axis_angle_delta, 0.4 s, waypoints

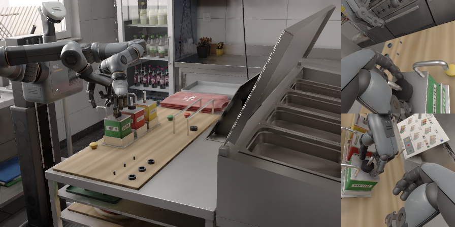R 528 -279 234, -2 -2 -100, 58 81 -3, 36, tips 17 21 124, 26 73 125, 6 73 125, -13 40 66. L 511 -139 155, -1 1 -100, -59 81 2, 27, tips 17 -17 124, 26 -77 125, 6 -45 64, -13 -42 58. Base. Camera 1389 -1450 649, -41 86 -31, 90 43 -2

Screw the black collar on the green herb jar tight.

right position: 0.1 0.0 -0.1; gripper: 3.6; thumb: 0.0 0.1 0.0; index: 0.0 0.0 0.0; middle: 0.0 0.0 0.0; ring: 0.0 0.0 0.0
left position: -0.1 0.0 0.0; rotation: 0.00 -0.02 1.00 49.7; gripper: 2.7; thumb: 0.0 0.0 0.0; index: 0.0 0.1 0.0; middle: 0.0 0.1 1.0; ring: 0.0 0.2 0.7
base: 0.0 0.0 0.0
